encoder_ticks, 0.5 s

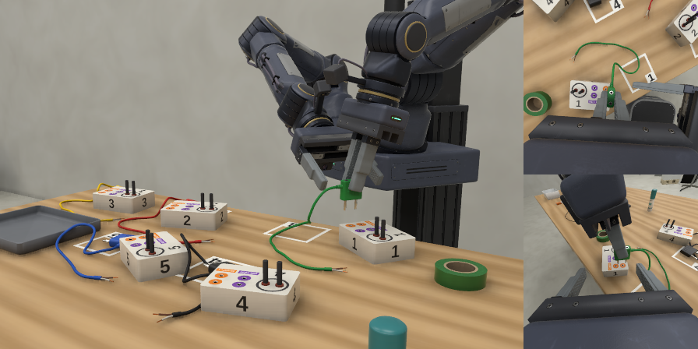R joints -38 87 33 63 16 6 106, 359 462 90, 0 88 -47, 100 0 0, 92. L joints 97 36 72 100 129 -53 -9, 383 513 97, 27 -5 -96, 2 -100 5, 12. Torso joints 494. Camera 785 1186 263, -35 -92 -20, -94 35 0
1621,3034,2422,2765,2235,2116,3254,92,3147,2459,2867,3183,3511,1450,1941,12,494

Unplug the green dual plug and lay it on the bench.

1703,2948,2468,2982,2233,2014,3229,92,3093,2578,2853,3140,3602,1434,1986,0,494
